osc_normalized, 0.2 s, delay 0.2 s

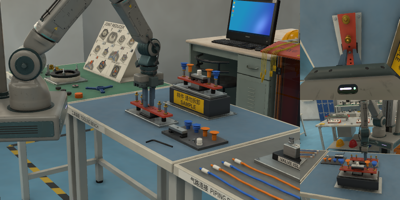R 493 137 56, -1 0 -100, 88 48 -1, 18. Base. Camera 357 -1750 591, 7 96 -27, 100 -8 0

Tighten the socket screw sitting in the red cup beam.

[0.001, 0.000, -0.002, -0.001, 0.000, 0.007, 1.00, 0.000, 0.000, 0.000]
